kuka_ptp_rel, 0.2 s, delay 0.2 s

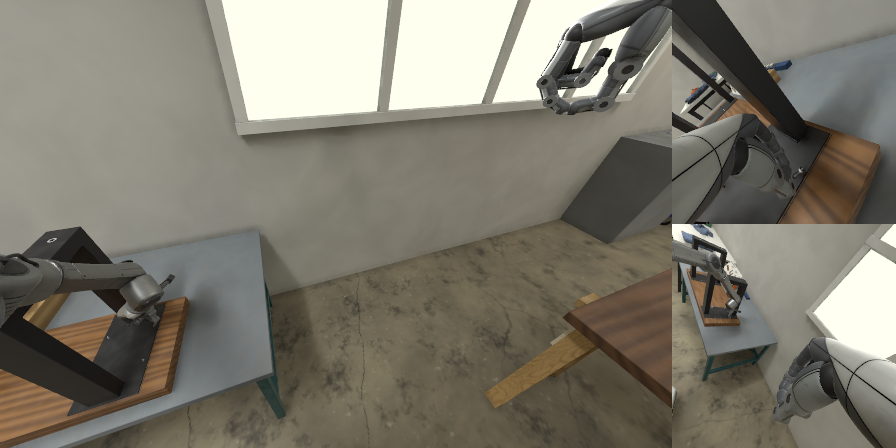R joints 101 98 -51 111 130 -85 0, 474 -335 1423, 0 0 -100, 64 76 0, 0, tips 19 43 122, 20 56 123, 7 47 74, -11 45 65. L joints 64 62 -117 56 -109 44 -65, 581 633 742, 1 0 -100, -17 -99 0, 0, tips 19 -44 122, 20 -57 124, 7 -47 72, -11 -45 64. Torso joints 777. Base. Head -2 37. Camera 142 -3 1490, 79 -3 -61, -4 -100 0

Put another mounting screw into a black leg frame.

L: PTP_REL {A1 -0.22, A2 -0.40, A3 0.19, A4 -0.71, A5 0.31, A6 -0.04, A7 -0.41}
L: GRIP(12.1)
L: SET_thumb({thumb_x -0.1, thumb_y 2.9, thumb_z -0.1})
L: SET_index({index_x -0.3, index_y -2.0, index_z -0.2})
L: SET_middle({middle_x 0.8, middle_y 1.1, middle_z 1.2})
L: SET_ring({ring_x 0.0, ring_y 0.5, ring_z 1.0})
